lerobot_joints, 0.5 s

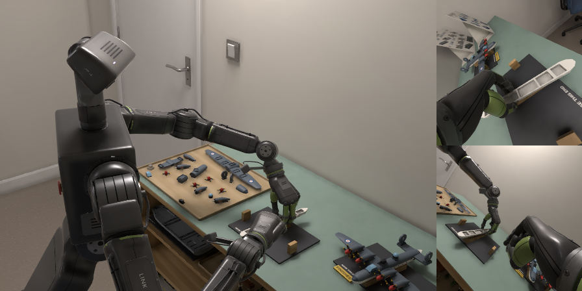R joints 3 51 -19 126 64 -24 -13, 440 -136 158, 45 47 -76, 55 53 65, 0, tips 21 44 80, 18 47 124, 6 44 74, -10 40 66, -22 38 59. L joints 70 24 -83 63 101 -52 -47, 574 61 49, 0 -1 -100, -27 96 0, 22, tips 15 -28 125, 24 -65 126, 7 -65 125, -10 -40 58, -21 -40 53. Torso joints 459. Base. Camera -28 -1123 969, 28 85 -45, 95 -31 1
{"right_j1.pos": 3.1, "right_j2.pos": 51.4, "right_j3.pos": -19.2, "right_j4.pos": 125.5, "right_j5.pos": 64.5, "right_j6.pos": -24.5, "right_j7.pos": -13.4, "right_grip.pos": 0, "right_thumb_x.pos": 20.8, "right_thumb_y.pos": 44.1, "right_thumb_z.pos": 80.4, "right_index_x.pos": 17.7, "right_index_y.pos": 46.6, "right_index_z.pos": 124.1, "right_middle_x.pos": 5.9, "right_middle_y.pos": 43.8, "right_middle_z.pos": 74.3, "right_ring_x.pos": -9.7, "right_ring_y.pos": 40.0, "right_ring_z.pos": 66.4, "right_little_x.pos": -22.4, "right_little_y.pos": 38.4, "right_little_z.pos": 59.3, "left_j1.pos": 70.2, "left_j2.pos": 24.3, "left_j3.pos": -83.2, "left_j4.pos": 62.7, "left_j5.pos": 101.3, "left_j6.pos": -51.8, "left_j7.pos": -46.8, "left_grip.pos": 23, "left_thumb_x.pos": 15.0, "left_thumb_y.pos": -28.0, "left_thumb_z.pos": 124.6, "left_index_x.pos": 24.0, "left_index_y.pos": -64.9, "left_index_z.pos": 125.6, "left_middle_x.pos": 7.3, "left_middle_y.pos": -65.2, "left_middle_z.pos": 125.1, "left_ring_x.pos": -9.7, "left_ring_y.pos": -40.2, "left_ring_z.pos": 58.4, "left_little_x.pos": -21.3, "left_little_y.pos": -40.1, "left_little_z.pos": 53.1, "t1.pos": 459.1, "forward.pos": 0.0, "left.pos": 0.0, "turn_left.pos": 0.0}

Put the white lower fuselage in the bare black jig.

{"right_j1.pos": 3.1, "right_j2.pos": 51.4, "right_j3.pos": -19.2, "right_j4.pos": 125.5, "right_j5.pos": 64.5, "right_j6.pos": -24.5, "right_j7.pos": -13.4, "right_grip.pos": 0, "right_thumb_x.pos": 20.7, "right_thumb_y.pos": 44.3, "right_thumb_z.pos": 80.5, "right_index_x.pos": 17.5, "right_index_y.pos": 47.7, "right_index_z.pos": 125.0, "right_middle_x.pos": 6.1, "right_middle_y.pos": 43.9, "right_middle_z.pos": 75.1, "right_ring_x.pos": -9.7, "right_ring_y.pos": 40.0, "right_ring_z.pos": 66.3, "right_little_x.pos": -22.4, "right_little_y.pos": 38.4, "right_little_z.pos": 59.2, "left_j1.pos": 70.7, "left_j2.pos": 25.9, "left_j3.pos": -84.7, "left_j4.pos": 66.8, "left_j5.pos": 98.0, "left_j6.pos": -49.0, "left_j7.pos": -38.7, "left_grip.pos": 7, "left_thumb_x.pos": 17.9, "left_thumb_y.pos": -56.4, "left_thumb_z.pos": 114.0, "left_index_x.pos": 21.6, "left_index_y.pos": -49.1, "left_index_z.pos": 120.6, "left_middle_x.pos": 6.1, "left_middle_y.pos": -51.2, "left_middle_z.pos": 119.3, "left_ring_x.pos": -10.7, "left_ring_y.pos": -42.2, "left_ring_z.pos": 56.1, "left_little_x.pos": -21.2, "left_little_y.pos": -40.9, "left_little_z.pos": 51.7, "t1.pos": 459.1, "forward.pos": 0.0, "left.pos": -0.1, "turn_left.pos": 0.0}
